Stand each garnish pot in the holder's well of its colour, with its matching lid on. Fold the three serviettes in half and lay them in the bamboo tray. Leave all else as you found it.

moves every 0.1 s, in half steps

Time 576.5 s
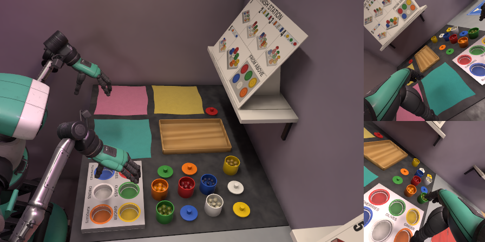C539 R466682399500600500599500511096t515488623i521606624m504606625r487607622l472604602e419670323 L429669486499600500401499489096t515512623i521394624m504394625r487393622l472396602e375666549

hold
E501490
E504465
E507432
E510405
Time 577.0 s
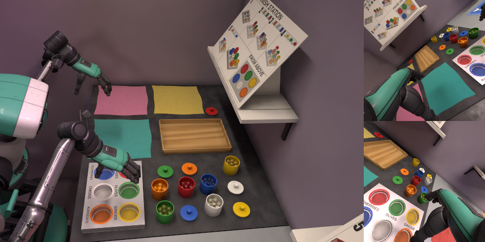C539 R466682399500600500599500511096t515488623i521606624m504606625r487607622l472604602e419670323 L429669486499600500401499489096t515512623i521394624m504394625r487393622l472396602e375666549

E511395
E510407
E507437
hold
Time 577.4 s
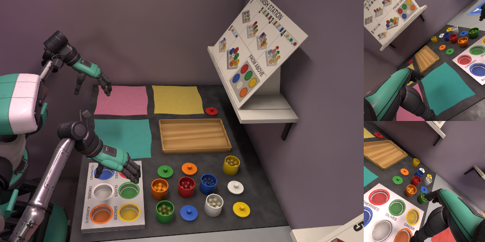C539 R466682399500600500599500511096t515488623i521606624m504606625r487607622l472604602e419670323 L429669486499600500401499489096t515512623i521394624m504394625r487393622l472396602e375666549

hold
hold
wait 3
E501502
E509516
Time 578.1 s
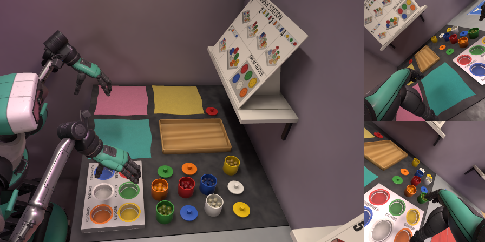C539 R466682399500600500599500511096t515488623i521606624m504606625r487607622l472604602e419670323 L429669486499600500401499489096t515512623i521394624m504394625r487393622l472396602e375666549

E524543
E543577
E560608
E571628
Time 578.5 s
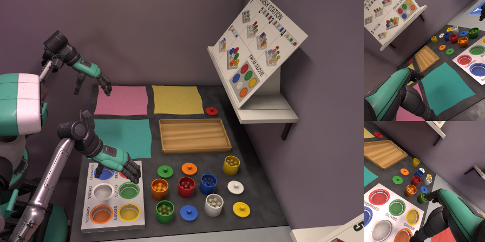C539 R466682399500600500599500511096t515488623i521606624m504606625r487607622l472604602e419670323 L429669486499600500401499489096t515512623i521394624m504394625r487393622l472396602e375666549

E573631
E565618
E549589
E529553
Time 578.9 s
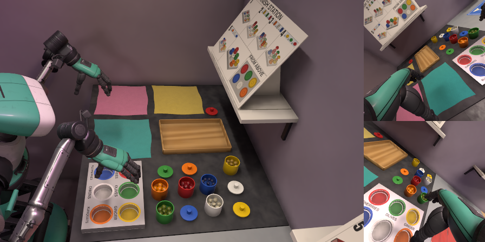C539 R466682399500600500599500511096t515488623i521606624m504606625r487607622l472604602e419670323 L429669486499600500401499489096t515512623i521394624m504394625r487393622l472396602e375666549

hold
hold
hold
hold
hold
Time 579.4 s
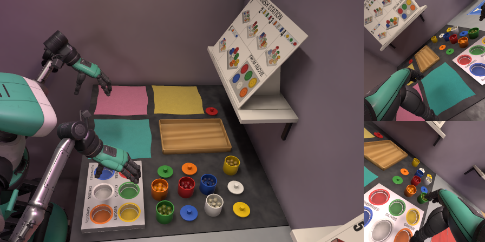C539 R466682399500600500599500511096t515488623i521606624m504606625r487607622l472604602e419670323 L429669486499600500401499489096t515512623i521394624m504394625r487393622l472396602e375666549

hold
E496499
E478496
E447490
E412483
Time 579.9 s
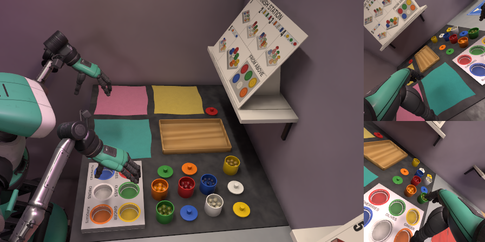C539 R466682399500600500599500511096t515488623i521606624m504606625r487607622l472604602e419670323 L429669486499600500401499489096t515512623i521394624m504394625r487393622l472396602e375666549

E383477
E367473
E368473
E386477
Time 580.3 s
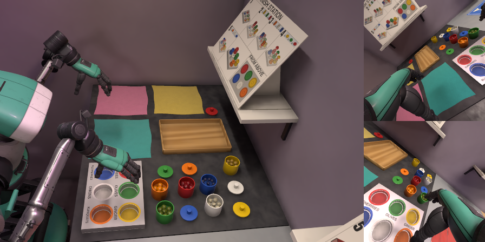C539 R466682399500600500599500511096t515488623i521606624m504606625r487607622l472604602e419670323 L429669486499600500401499489096t515512623i521394624m504394625r487393622l472396602e375666549

E418484
hold
hold
hold
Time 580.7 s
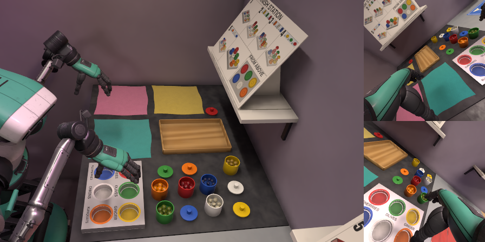C539 R466682399500600500599500511096t515488623i521606624m504606625r487607622l472604602e419670323 L429669486499600500401499489096t515512623i521394624m504394625r487393622l472396602e375666549

hold
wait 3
E502506
E509528
E520561
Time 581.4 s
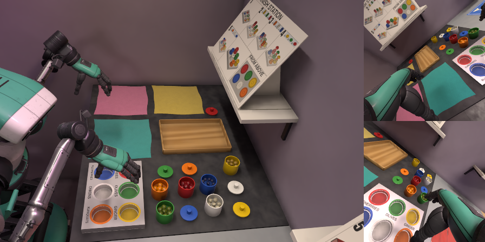C539 R466682399500600500599500511096t515488623i521606624m504606625r487607622l472604602e419670323 L429669486499600500401499489096t515512623i521394624m504394625r487393622l472396602e375666549

E532596
E540620
E543628
E539618
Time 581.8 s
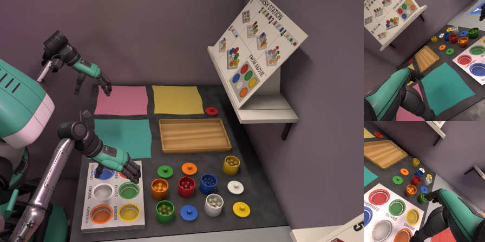C539 R466682399500600500599500511096t515488623i521606624m504606625r487607622l472604602e419670323 L429669486499600500401499489096t515512623i521394624m504394625r487393622l472396602e375666549

E530590
E518554
hold
hold
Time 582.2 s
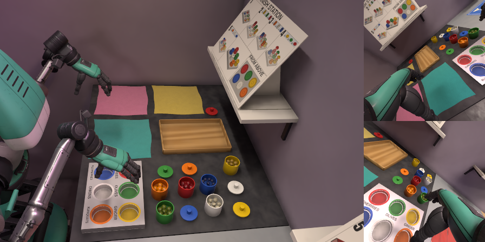C539 R466682399500600500599500511096t515488623i521606624m504606625r487607622l472604602e419670323 L429669486499600500401499489096t515512623i521394624m504394625r487393622l472396602e375666549

hold
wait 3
E498496
E489476
E475445
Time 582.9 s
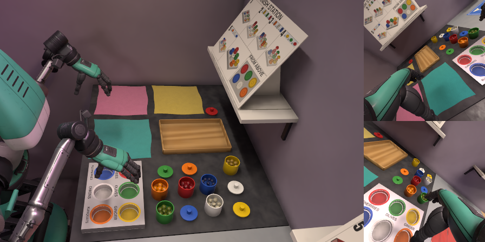C539 R466682399500600500599500511096t515488623i521606624m504606625r487607622l472604602e419670323 L429669486499600500401499489096t515512623i521394624m504394625r487393622l472396602e375666549

E460412
E451393
E452395
E463419
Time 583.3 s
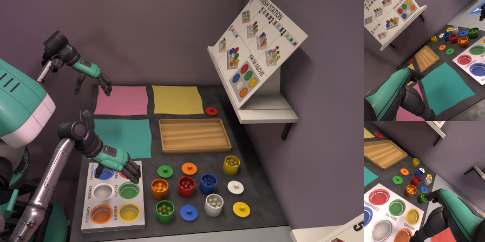C539 R466682399500600500599500511096t515488623i521606624m504606625r487607622l472604602e419670323 L429669486499600500401499489096t515512623i521394624m504394625r487393622l472396602e375666549

hold
hold
hold
hold
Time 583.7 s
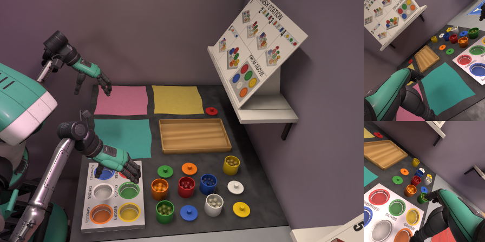C539 R466682399500600500599500511096t515488623i521606624m504606625r487607622l472604602e419670323 L429669486499600500401499489096t515512623i521394624m504394625r487393622l472396602e375666549

hold
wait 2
R498492500 L498494500e508500499
R496476499500500498500e509500507 L494478499500500498500e524498496
R494456499e512494510 L492458499e531486493
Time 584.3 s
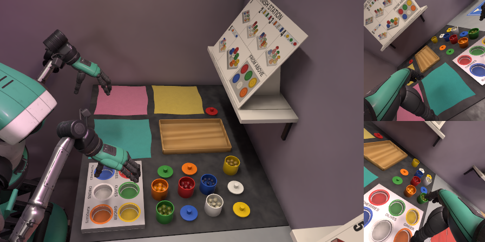C539 R466679399501600500599499511096t515488623i521606624m504606625r487607622l472604602e419670323 L428667486500600500401500489096t515512623i521394624m504394625r487393622l472396602e377666549

R494446499e508480513 L494446499502500498500e531474489
R496444501e502470514 L496444501e528470486
R500454500500500500500e500470512 L500454502e520472487
R504468501e497476509 L506466501500500502500e509474491
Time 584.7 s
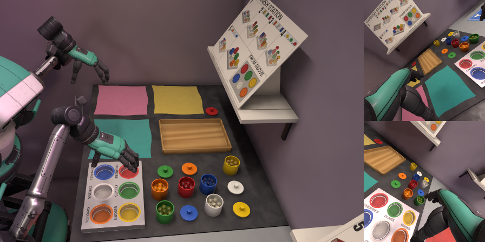C539 R465668399501600500599499511096t515488623i521606624m504606625r487607622l472604602e420664326 L427655485501600501401501489096t515512623i521394624m504394625r487393622l472396602e383660547

R506486501500500502500e497486507 L508484501501500504500e498478498
R506500501e498498502 L506498499
Re500502502 L502502500
hold
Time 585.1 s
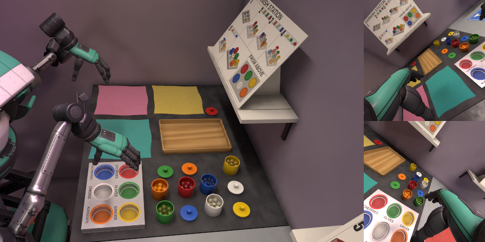C539 R466667399500600500599500511096t515488623i521606624m504606625r487607622l472604602e420663327 L428654485499600501401499489096t515512623i521394624m504394625r487393622l472396602e382658547

R500496500500500500500
hold
R496490499 L496492499
R494474499500500498500e497482505 L494476499e494480499
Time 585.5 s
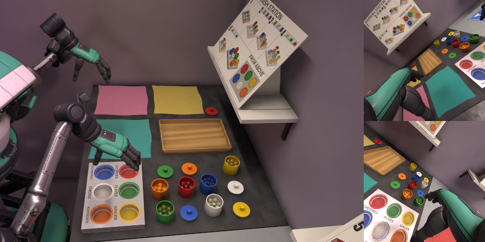C539 R466666399500600500599500511096t515488623i521606624m504606625r487607622l472604602e420663327 L429653486499600501401499489096t515512623i521394624m504394625r487393622l472396602e383657546

R494456501e491464505 L494458499500500498500e488462498
R494442501e484448504 L494444501e487452496
R496444501e484448504 L494446501e493454493
R502452500e484452504 L500452500e495458493
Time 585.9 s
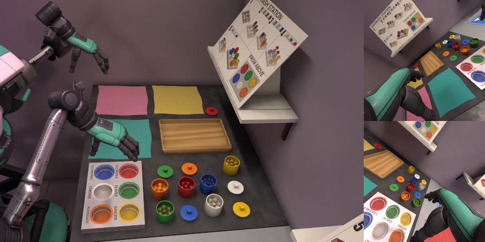C539 R465655399501600500599499511096t515488623i521606624m504606625r487607622l472604602e417654328 L427643486500600500401500489096t515512623i521394624m504394625r487393622l472396602e381649545

R506466501e484456500 L506466499e491462495
R506486499e488472498 L508484501500498502500e492476499
R504500499 L506498501
R502506500500500502500
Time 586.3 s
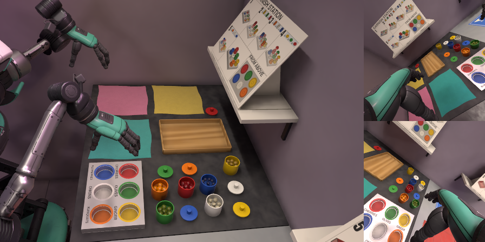C539 R466652399500600500599500511096t515488623i521606624m504606625r487607622l472604602e415648328 L428639485499600500401499488096t515512623i521394624m504394625r487393622l472396602e380643545

hold
hold
hold
hold
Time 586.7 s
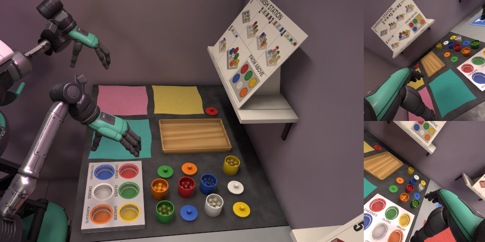C539 R466652399500600500599500511096t515488623i521606624m504606625r487607622l472604602e415648328 L429639486499600500401499488096t515512623i521394624m504394625r487393622l472396602e380644545

Ri501500500r500494501l500499500
Ri502500500m501500500r500467498l502482507
R500498500m502500500r502438474l505451500
Ri502500500m502500500r502445453l507438474
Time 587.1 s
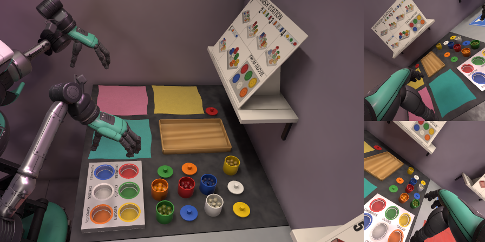C539 R466652399500600500599500511096t515488623i523605624m505606625r487570618l474583609e415648328 L429639485499600501401499488096t515512623i521394624m504394625r487393622l472396602e380643545

Rr503469452l505456455
Rl503484459
Rr500499491
hold
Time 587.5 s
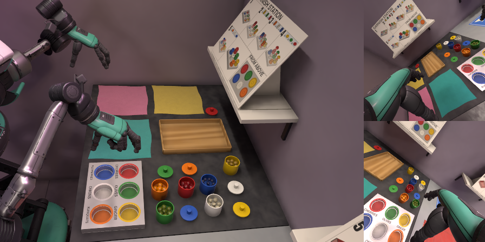C539 R466652399500600500599500511096t515488623i524605624m506606625r490539570l479539562e415648329 L429639486499600501401499488096t515512623i521394624m504394625r487393622l472396602e380643545

Rr501500498 B501500500
Rl500500498 B505501500
Rr500500498 B511502500
Rr500501497 B517504500
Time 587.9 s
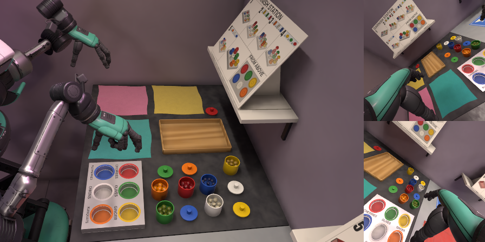C539 R468651400500600500599500511096t515488623i524605624m506606625r490539568l479539560e417648329 L430638486500600501401500488096t515512623i521394624m504394625r487393622l472396602e382643545

Rr500500498 B522505501
Rr500500499 B527506501
B531507500
B535507500
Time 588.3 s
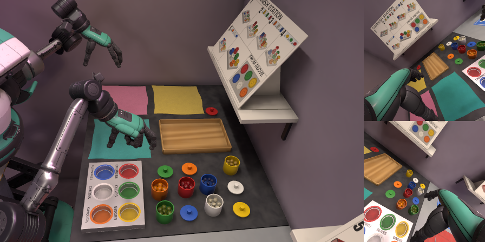C539 R478651404500600500599500511096t515488623i524605624m506606625r490540567l478539559e428648333 L441638490499600501401499488096t515512623i521394624m504394625r487393622l472396602e392643549

B538508501
B539508501
B539509500
B539508500
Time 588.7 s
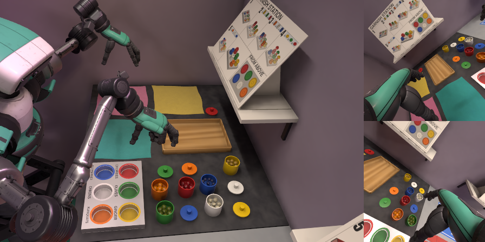C539 R494652409500600500599500511096t515488623i524605624m506606625r490540567l478539559e444648338 L457639495499600500401499488096t515512623i521394624m504394625r487393622l472396602e407643554

B538508501
B535507501
B531507500
B527506500
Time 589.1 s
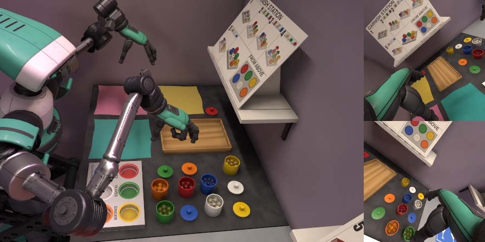C539 R509652414500600500599500511096t515488623i524605624m506606625r490540567l478539559e458648343 L471639500499600500401499488096t515512623i521394624m504394625r487393622l472396602e421643559

B522505501
B517504501
B511502500
hold
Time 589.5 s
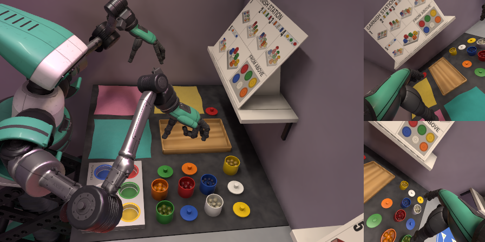C539 R516652417500600500599500511096t515488623i524605624m506606625r490540567l478539559e465648346 L478639503499600500401499488096t515512623i521394624m504394625r487393622l472396602e428643562

L496498499
hold
hold
hold
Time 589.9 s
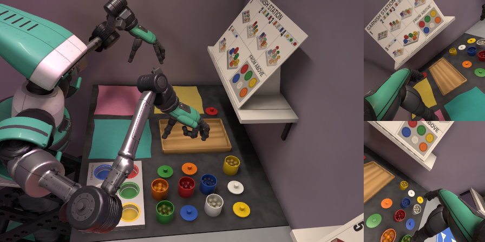C539 R515651417500600500599500511096t515488623i524605624m506606625r490540567l478539559e465648346 L477638503499600501401499488096t515512623i521394624m504394625r487393622l472396602e429643562

hold
hold
hold
hold
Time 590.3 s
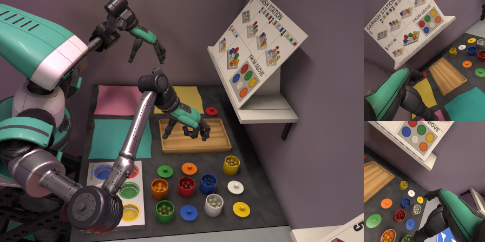C539 R516652417500600500599500511096t515488623i524605624m506606625r490540567l478539559e465648346 L478639503499600501401499488096t515512623i521394624m504394625r487393622l472396602e429643562

hold
hold
R507520509500498498500t500501500m500499500
R515542522
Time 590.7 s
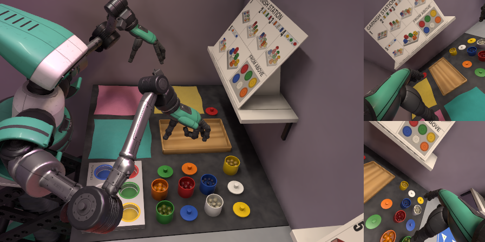C539 R517654418500600500599500512096t515488623i524605624m506606625r490540567l478539559e465648346 L478638503499600501401499488096t515512623i521394624m504394625r487393622l472396602e429643562

R523566533501496496500
R530580540501494494500
R536584541501494494500
R539580543501494494500
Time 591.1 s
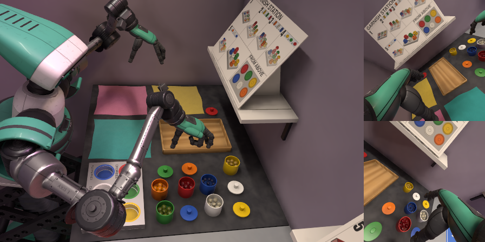C539 R524670426504600501599496516096t515489623i524605624m506605625r490540567l478539559e467655348 L478639503499600501401499488096t515512623i521394624m504394625r487393622l472396602e429643562

R540576541501494492500
R540572539501494492500
R542566536503496493500
R543560534503496493500
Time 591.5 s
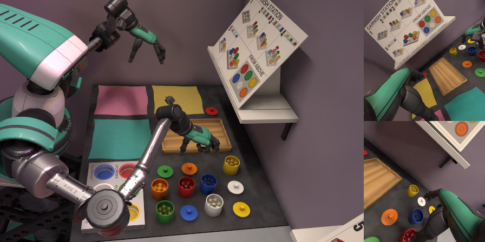C539 R532685434508600502598492519096t515489623i524605624m506605625r490540567l478539559e470661353 L478639503499600501401499488096t515512623i521394624m504394625r487393622l472396602e429643562

R545554532501496494500
R547550532501494496500i500499500
R549544529501496496500
R550542527501496494500t500501501m500499500
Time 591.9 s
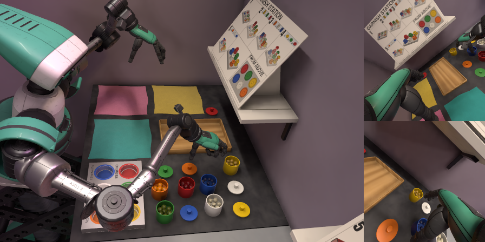C539 R542695441510599502597489523096t515489623i524604624m506605625r490540567l478539559e473665359 L478639503499600501401499488096t515512623i521394624m504394625r487393622l472396602e429643562

R552538527501496494500
R554536526501496496500t500502501i500499501m500498500
R554534526501496496500
R556532524501496496500t500502501i500497501m500497500
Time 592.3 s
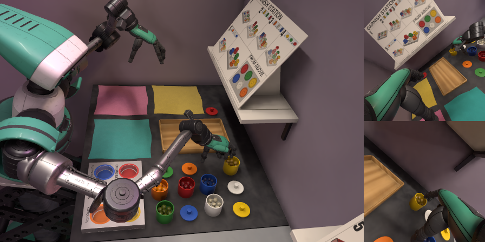C539 R553703447513599503596487526096t515490624i524604625m506604625r490540567l478539559e475668367 L478639503499600501401499488096t515512623i521394624m504394625r487393622l472396602e429643562

R560526522501496496500m500498500
R559520520501496496500
R549512515501498496500t500501500
R534506511
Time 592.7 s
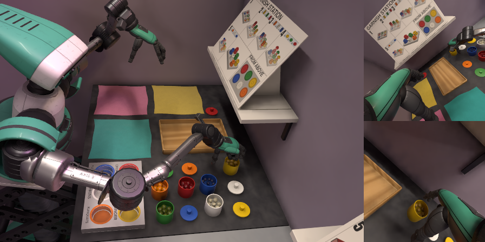C539 R564707450514599504595485528094t515492624i524601626m506602625r490540567l478539559e478669377 L478639503499600501401499488096t515512623i521394624m504394625r487393622l472396602e429643562

R519500505502500498500
hold
hold
hold
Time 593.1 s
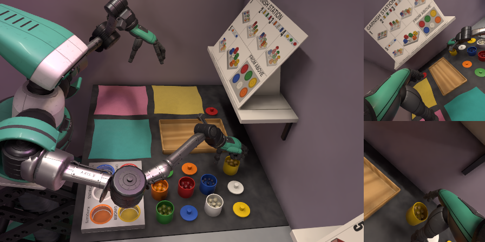C539 R566707451515599504595485528094t515493624i524601626m506602625r490540567l478539559e478669379 L478639503499600501401499488096t515512623i521394624m504394625r487393622l472396602e429643562

R506504501498500502500m500499500
R512510502497500508500t500501500i500498500m500498500
R519514505498500512500t500505501m500498500r500501499
R519516505496500513500t500503500m500498500
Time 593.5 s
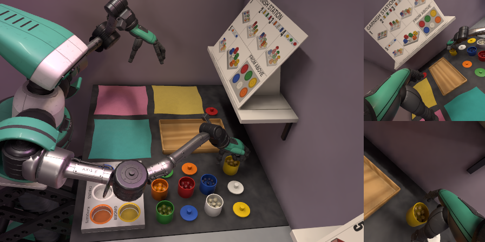C539 R569710452508600503595491529089t515495625i524599626m506600625r490540566l478539559e479668384 L478639503499600501401499488096t515512623i521394624m504394625r487393622l472396602e429643562

R515518504495500511500t500505501i500499500m500498500
R508520501497500508500t500511501i500495501m500494500r500500498l501501498
R506520499499500508500t500501500i500496500m500496500r500500501l501500500
R504520499499500506500t500507501i500496501m500495501r500500499
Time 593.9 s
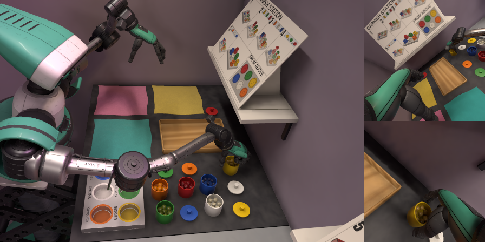C539 R570714452501600501596499529078t515502625i524595626m506595625r490540565l479539558e479667392 L478639503499600501401499488096t515512623i521394624m504394625r487393622l472396602e429643562

R502516502t500496499i500501499m500499500r500500501
R502512500498500502500t500500499i500501500m500498500l500500501
R500506500t500510500i500495500m500494499r500500499l500501499
Rt500498500i500501500m501500500r500500501l500500501
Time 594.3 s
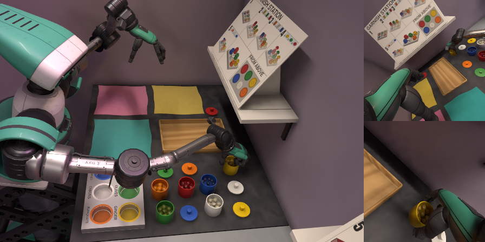C539 R570716452500600500596500529070t515506625i524593626m506591625r490540565l479539559e479668395 L478639503499600501401499488096t515512623i521394624m504394625r487393622l472396602e429643562

Ri500500499m500502500
Rt500493499m500504500r500500501l500500501
Rt500499499i500499500m500496500
Rt500502499i500495500
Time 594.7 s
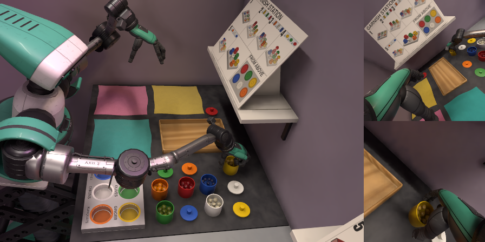C539 R570716452500600500596500529077t515501625i524594625m506591625r490540566l479539560e479668394 L478639503499600501401499488096t515512623i521394624m504394625r487393622l472396602e429643562

Rt500504500i500494500m500495500
Rt500505500m500495500
Rt500505500i500495500m500495500
Rt500505500i500494500m500495500
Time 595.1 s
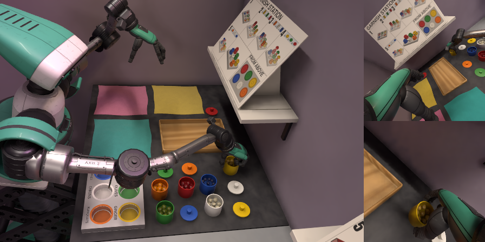C539 R570716452500600500596500529065t515506624i524587625m506585625r490540566l479539560e479668394 L478639503499600501401499488096t515512623i521394624m504394625r487393622l472396602e429643562

Rt500505500m500495500
Rt500505500i500495500m500495500
Rt500504500i500495500m500495500
Rt499500500i500495500m500498500
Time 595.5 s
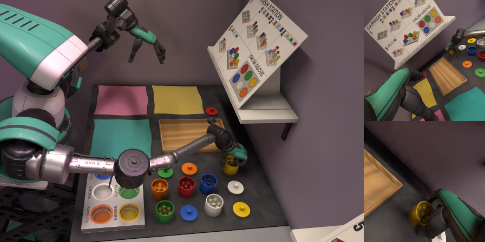C539 R570716452500600500596500529056t515510624i524581625m506581626r490540566l479539560e479668394 L478639503499600500401499488096t515512623i521394624m504394625r487393622l472396602e429643562

Ri500499500m500499500
Rt500506500i500498500m500497499r500500499l500500499
Rt501513499i500496500m500495499r500500497l500500497
Rt501517499i499494500m500493499l501500497
